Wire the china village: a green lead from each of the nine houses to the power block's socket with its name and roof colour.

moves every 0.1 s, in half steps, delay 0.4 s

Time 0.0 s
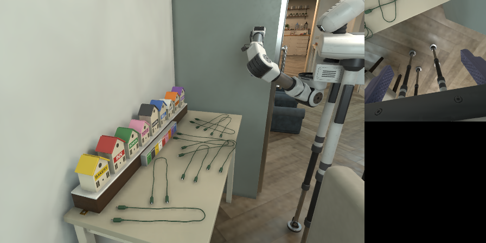C524 R608578594500600500545500589110e587550512

hold
B502502501
B507507503
B514514505
B521521508
B527527510
B532532512
B536536513
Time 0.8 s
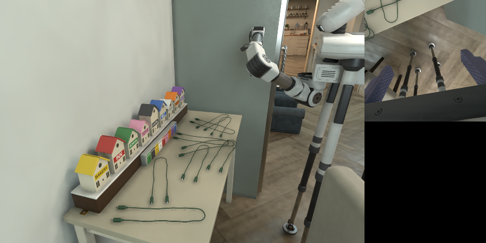C524 R604578592500600500545500589110e583550510

B539539514
B540540515
B540540515
B539539515
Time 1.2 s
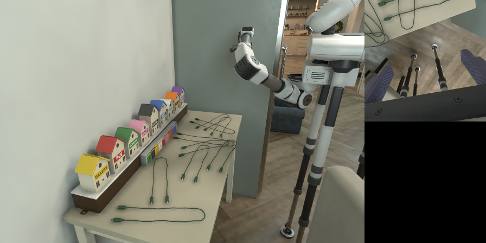C524 R583578582500600500541500591110e565550499

B536537514
B533533512
B528528510
B522522509
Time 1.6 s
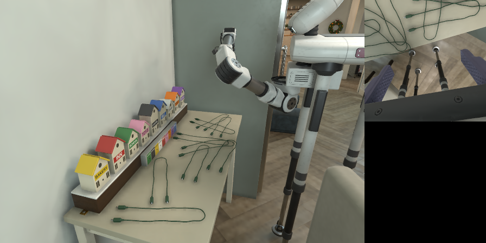C524 R559578570500600500538500593110e547550488

B516516506
B509509503
hold
hold
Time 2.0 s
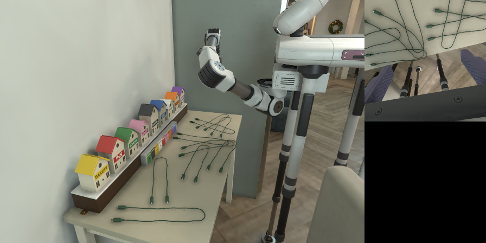C524 R537578557500600500534500594110e526550473

hold
hold
hold
hold
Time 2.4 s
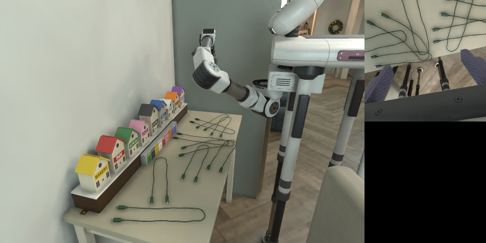C524 R534578555500600500534500594110e523550471

hold
R500492500e500492500
R500478500e500478500
R500462500e500464500
R500452500e500456502
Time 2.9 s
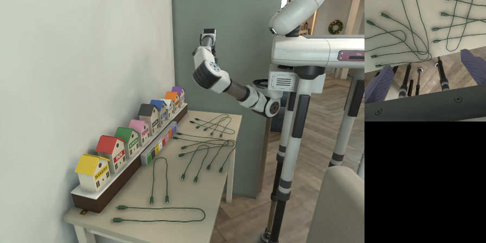C524 R534578555500600500534500594110e523550471

R500448500e502454502
R500456500e500458502
R500462500e500460500
R500470500e498464498
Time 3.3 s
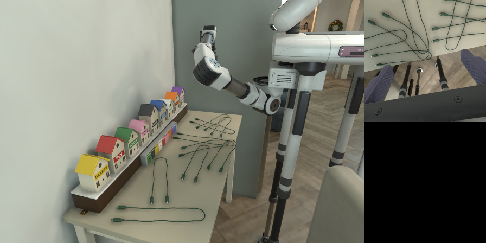C524 R534572555500600500534500594110e523543471

R500484500e497476496
hold
hold
hold
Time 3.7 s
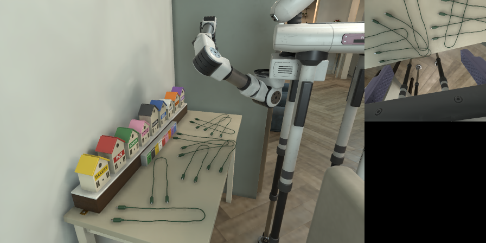C524 R534562555500600500534500594110e523534471

hold
hold
E489505
E471513
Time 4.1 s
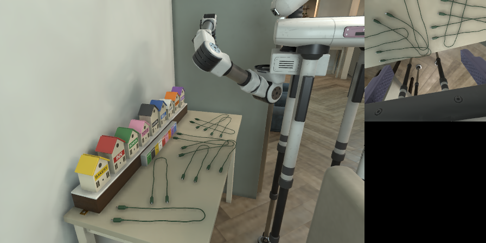C524 R534561555500600500534500594110e523533471

E458519
E463516
hold
hold
hold
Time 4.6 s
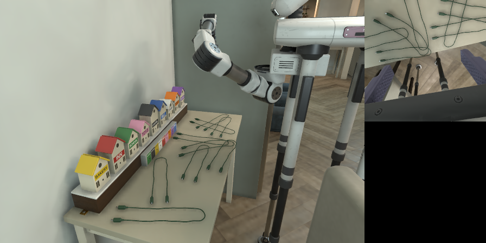C524 R534561555500600500534500594110e523533471

hold
hold
hold
hold
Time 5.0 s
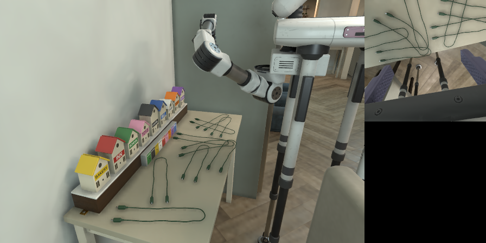C524 R534561555500600500534500594110e523533471

R503502501499498498500
R510514503501492491500
R522530507503482480500e502506489
R534546513503468467500e506506481
R549554518502454453500e506510475
R561558523500438441500e504518469
R566554529496424429500e506522464
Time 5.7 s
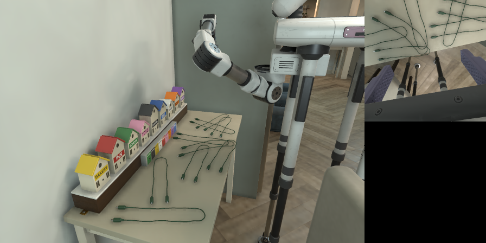C524 R535562555503600500531499595110e523533471

R563542534490412421500e510524458
R552530543481404413500e512524457
R530520549474400410500e512526457
R504516552469398407500e514528457
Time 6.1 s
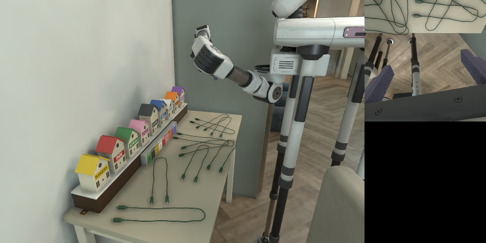C524 R547575560540591510488494599110e524537464

R481516547464402407500e517526458
R463520539464410413500e518522462
R453524530466422423500e517520466
R452528520470438434500e513516472
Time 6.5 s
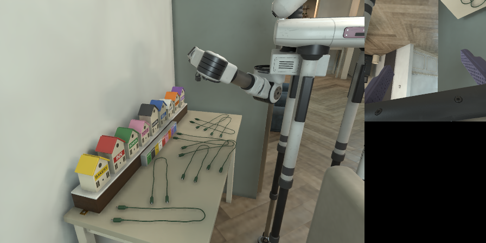C524 R556581569571557541433536565110e527542455

R459526511478454451500e511512479
R474518503487470471500e510506486
R489508500495486487500
R498502501
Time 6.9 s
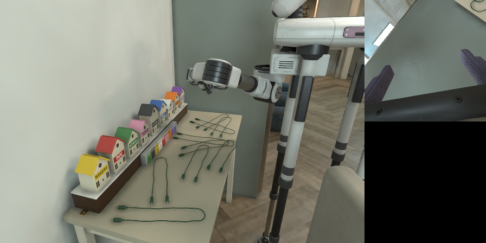C524 R548586577561530573449586507110e530546448

hold
hold
hold
hold
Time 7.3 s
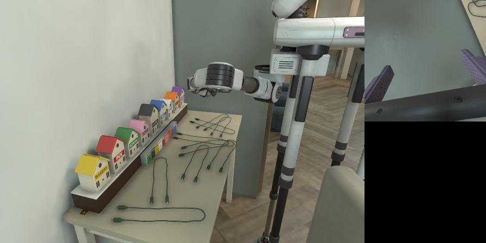C524 R544589578552525582468594492110e531547446

hold
R499498503497498499500
R498496507495494491500
R497492514492490484500
R493488522489486476500
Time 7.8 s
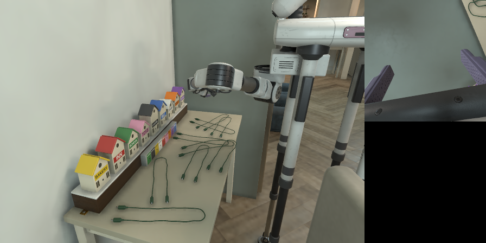C524 R544589578552525582467594492110e531547446

R491484529487482469500e491498512
R489482534484476461500e491500512
R488482536481472454500e491494516
R486484539478468446500e492488518
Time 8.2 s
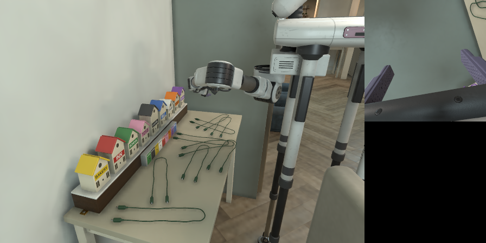C524 R543588581549524584479597485110e531545448

R485484541476466439500e489490523
R483488542474464433500e489488523
R483492542472462427500e488486526
R485498540470458424500e489486527
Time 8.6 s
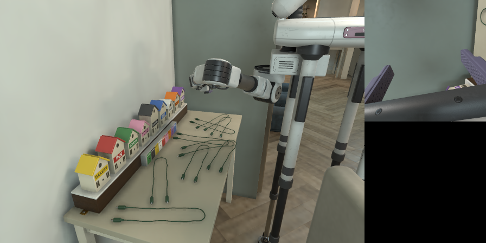C524 R540584588541521589511595472110e529544450

R487506534469456420500e491484527
R490512531468454418500e491484529
R493516528468454418500e489484529
R499518522468452418500e492482531
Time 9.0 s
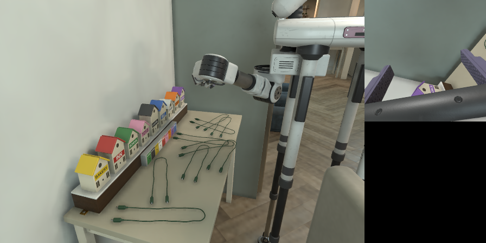C524 R537582597526523594565568465110e527541455

R504520516469448420500
R504528505466444423500
R492540490463442433500
R478548474462448454500e493498517
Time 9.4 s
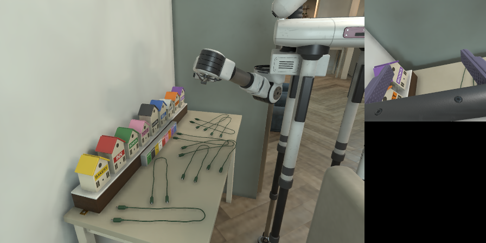C524 R535585604509537592599500490110e524537464

R473552461460460472500e488516509
R480552452460470478500e487520505
R491548446462478482500e490518502
R500540447462484484500e490518502
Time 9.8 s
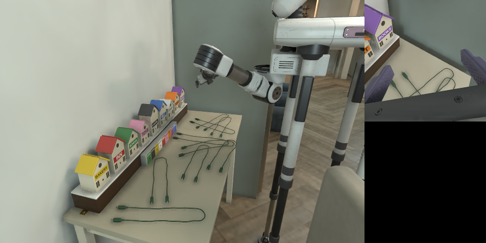C524 R534592603497556583586459531110e523535468

R508532450467488484500e491516503
R512526455472492487500e492512503
R514520463477494489500e493510505
R513514472482496492500e495508504
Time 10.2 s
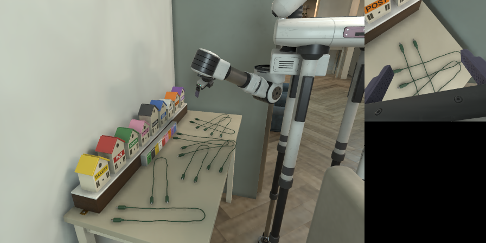C524 R531604591492581558568461562110e520539469

R508508480487498494500
R503504490492500496500
R501500497
hold
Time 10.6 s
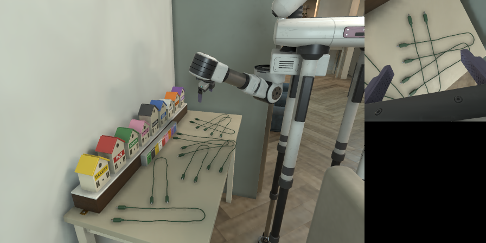C524 R534608582497590543561468572110e519542470

hold
hold
R494506494500496500500
R475522477494486500500e496520489
R451544452486472503500e493542479
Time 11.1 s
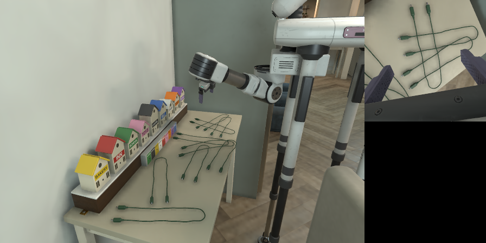C524 R534609581499592540561469573110e518542470

R429566426479456506500e491560469
R415582399474442510500e495576462
R410588381473430514500e499588456
R415586371473422520500e503598454
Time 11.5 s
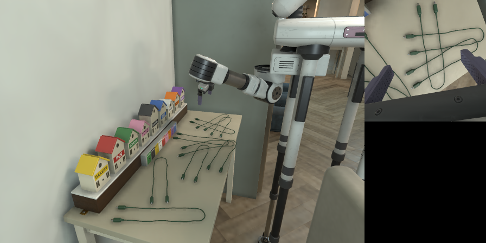C524 R530612578496593537555472578110e518543469

R427578369477418525500e510600458
R445566377480422528500e512594464
R464550394484432527500
R479534418490446525500e516564479
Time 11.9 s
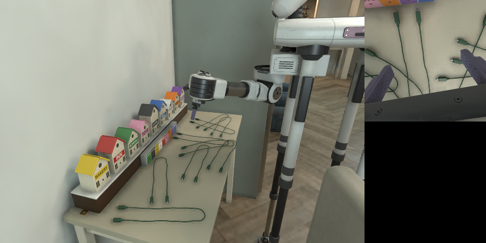C524 R510632552474596508508494600110e518565458

R488522445494462519500e514562486
R494510472497480510500e507530495
R498502490497492503500e499504498
R501500497498498501500e499502503
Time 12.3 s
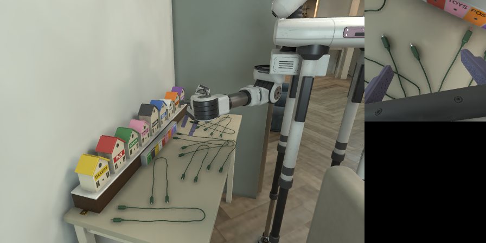C524 R502642531460590483462501593110e520578452

R500500500
hold
R501510502500500500460e497496503
R503530503500498500460e491488512
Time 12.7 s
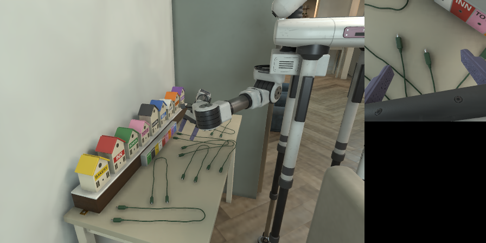C524 R501644525457587475450500587110e522586450

R503546503500496500460e489492517
R503548503500496500460e492508513
R505538502500496500460e495516510
R503518501500498500460
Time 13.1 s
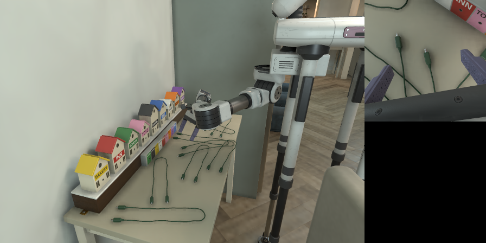C524 R501647526457587475450500586104e521585451

R501504502500500500461
hold
hold
hold
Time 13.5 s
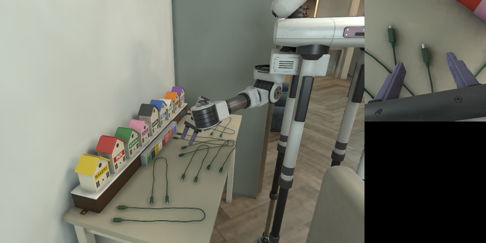C524 R502655526457586473447500585053e520587453

hold
R491514493500500500495
R483528487500498500500
R483532487
R488528491
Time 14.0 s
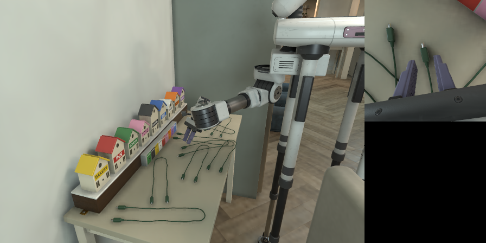C524 R502655526457587473447500585028e520587453

hold
R500504500
hold
R500500500502500499477
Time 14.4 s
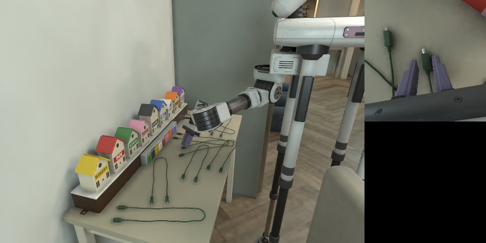C524 R499661524458587473447500585023e521589452

hold
R500500500500500500500
hold
hold
hold
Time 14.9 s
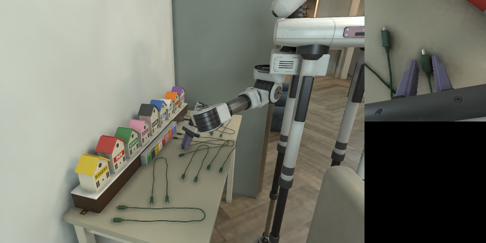C524 R498662524458587474447500585023e522590451

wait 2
R500472500500502500500e499478496
R497446503500508500500e500464494
R494440513500526500500e504454488
R489448523500548500500e511450483
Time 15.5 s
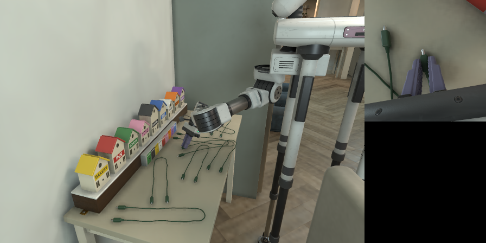C524 R499662524458587473447500585012e521590452

R486468531500562500500e515452476
R483488534500568500500e520460474
R481498537500568500500e521470471
R479504537500566500500e519476476
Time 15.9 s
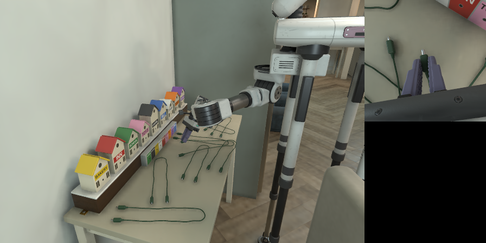C524 R498651526454587480459500591012e522583450

R470518534500554500500e509488488
R462530531501540502500e499502498
R462536524500522500500
R469532515500508500500
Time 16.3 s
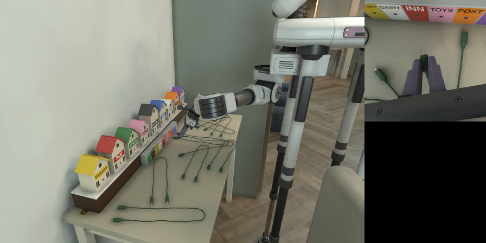C524 R494649533450587504508500600012e525574445

R483518506
hold
hold
hold
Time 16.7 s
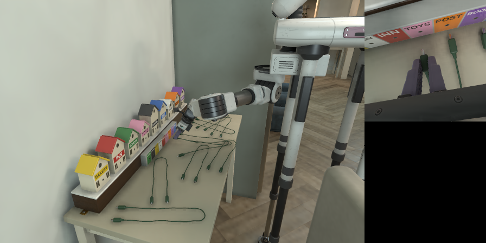C524 R486655539453587516533501594012e525574445

R491500503
R481498507
R478498510
R478500510
R481500507
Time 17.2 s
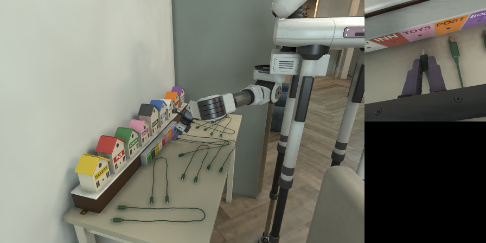C524 R485657540453587516533500594012e524576446

R485500505
R487500505e495496504
R485500505e495494508
R481500507
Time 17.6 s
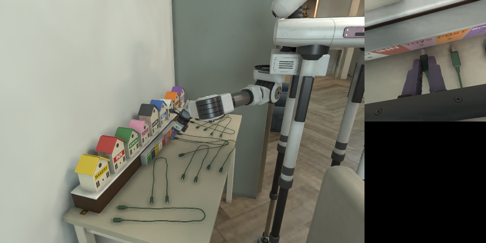C524 R480656542453587516533500594012e523576448

R479500507
R474500510
R476500509
R476500509
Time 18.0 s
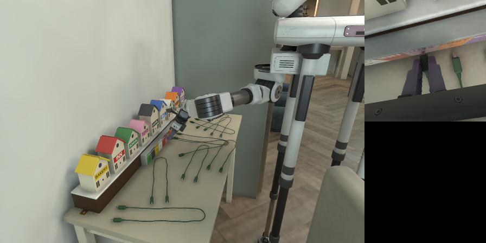C524 R478656542454587516533501595012e522575450

hold
hold
R489500504
R498500501
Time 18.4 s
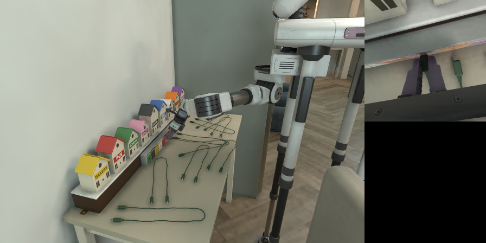C524 R477656543455588515533501594012e521575451

R502500499
hold
R501500502
hold
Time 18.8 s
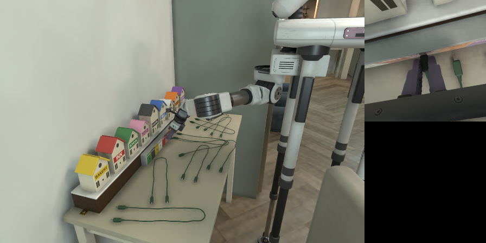C524 R477656543454587515533501594012e522576450

R501500502502500499516
hold
hold
hold
R501498497
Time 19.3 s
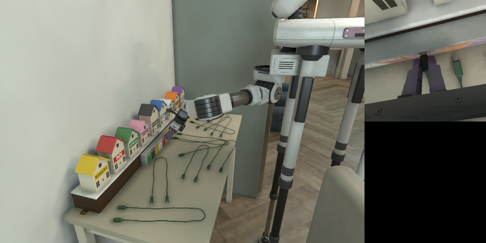C524 R477656543453587516533501594012e522576450

R513482495e505482492
R529464498e507472491
R545460518e496476508
R554470542e482488526
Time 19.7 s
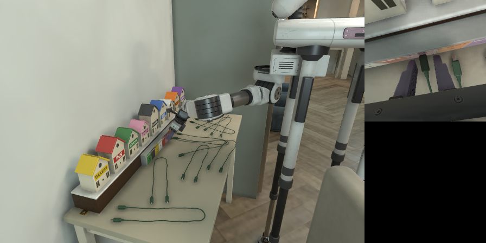C524 R478656543453587517533500594028e522576449

R556482567e464502553
R555498582e454516572
R546514581e455528582
R533526569e463532575
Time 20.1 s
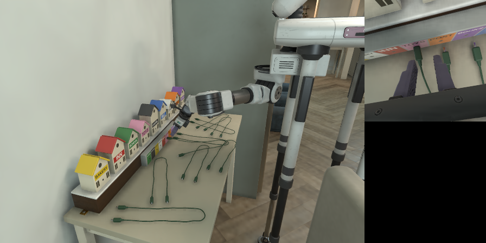C524 R486649547453587517533500594028e521572451

R514532544
R497532520
R494520506
hold
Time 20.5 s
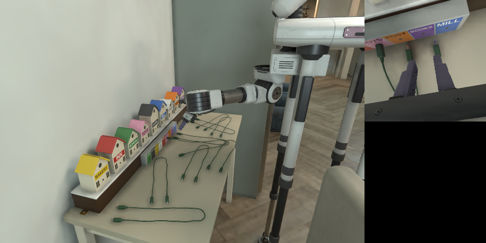C524 R496650562453587516533500594028e514575463

hold
hold
R490514502500498500495
R480528503
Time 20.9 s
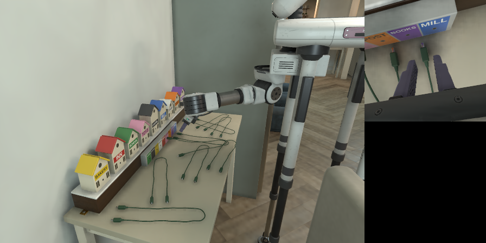C524 R496655566453587517533500594028e511580470

R481532505
R487526505e498510507
R494516502e499504503
hold
hold
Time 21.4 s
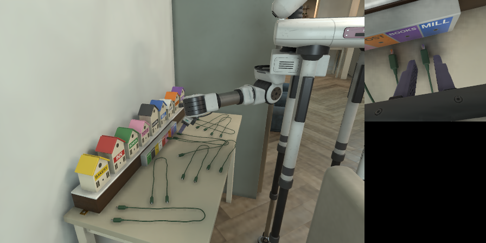C524 R494658566453587516532500595028e511582471

R500498500500500500477
hold
hold
hold
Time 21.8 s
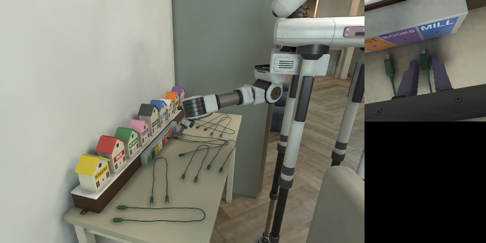C524 R492662567453587516532500595023e511584472

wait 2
R499474496
R497448491
R494442466e512454464
R488450438
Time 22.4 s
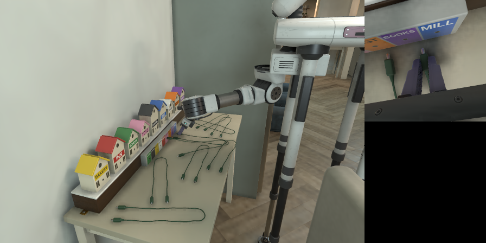C524 R492662567453587516532500595012e511584472

R484468410
R482484392e562468395
R479494384500502500500e572464400
R478498385e579468406
